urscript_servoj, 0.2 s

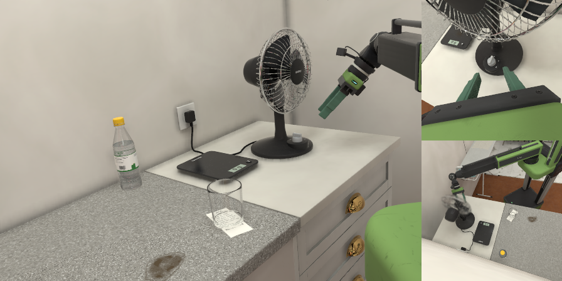R joints 9 302 42 -87 -86, 902 33 131, 16 65 -74, 97 -24 0, 56. Torso joints 721. Camera -302 375 462, 95 2 -30, -2 -99 -12
servoj([0.1646, 0.302, 0.7364, -1.5198, -1.5093])
rq_move(125)
set_torso([0.721])

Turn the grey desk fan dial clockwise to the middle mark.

servoj([0.1634, 0.303, 0.7310, -1.5192, -1.5081])
set_torso([0.693])
